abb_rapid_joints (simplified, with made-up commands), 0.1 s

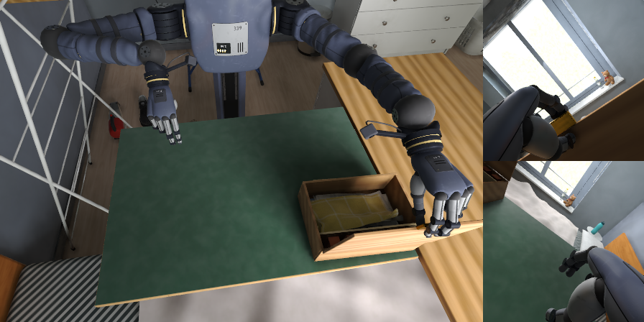R joints 103 65 -91 136 -122 73 -107, 477 -190 182, 16 7 -98, 98 8 17, 60, tips 15 10 125, 24 84 126, 6 84 125, -10 40 66, -21 39 60. L joints 91 28 -63 39 54 -37 15, 866 321 305, 58 1 -82, -82 -1 -58, 17, tips 15 -31 124, 24 -63 125, 7 -62 125, -10 -41 63, -22 -40 57. Torso joints 579. Base. Camera 1033 -50 799, -57 6 -82, 9 100 0
T_ROB_R: MoveAbsJ [102.5,64.5,-90.9,135.7,-121.7,73.1,-107.3], v10, fine, tool0;
T_ROB_R: g_MoveTo 59.6;
T_ROB_R: Set_thumb [15.0,9.7,124.6];
T_ROB_R: Set_index [23.6,84.2,125.5];
T_ROB_R: Set_middle [6.4,84.3,125.1];
T_ROB_R: Set_ring [-9.8,40.0,66.1];
T_ROB_R: Set_little [-21.4,38.8,59.8];
T_ROB_L: MoveAbsJ [91.4,27.5,-63.4,39.5,53.9,-36.7,15.1], v10, fine, tool0;
T_ROB_L: g_MoveTo 17.0;
T_ROB_L: Set_thumb [15.0,-30.7,123.9];
T_ROB_L: Set_index [23.8,-63.1,125.4];
T_ROB_L: Set_middle [6.6,-62.3,125.3];
T_ROB_L: Set_ring [-9.6,-40.8,63.4];
T_ROB_L: Set_little [-21.5,-39.7,57.5];
Set_torso [578.7];
Set_base [0.0,0.0,0.0];

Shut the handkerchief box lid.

T_ROB_R: g_MoveTo 59.9;
T_ROB_R: Set_thumb [14.8,9.4,124.6];
T_ROB_R: Set_index [23.6,84.5,125.5];
T_ROB_R: Set_middle [6.4,84.5,125.1];
T_ROB_R: Set_ring [-9.8,39.9,66.1];
T_ROB_R: Set_little [-20.8,38.8,59.2];
T_ROB_L: MoveAbsJ [90.1,31.1,-63.4,46.7,51.0,-38.3,20.1], v300, fine, tool0;
T_ROB_L: g_MoveTo 19.2;
T_ROB_L: Set_thumb [15.0,-29.7,124.9];
T_ROB_L: Set_index [23.5,-64.1,125.3];
T_ROB_L: Set_middle [6.6,-64.2,125.3];
T_ROB_L: Set_ring [-9.6,-40.6,64.5];
T_ROB_L: Set_little [-21.7,-39.7,59.1];
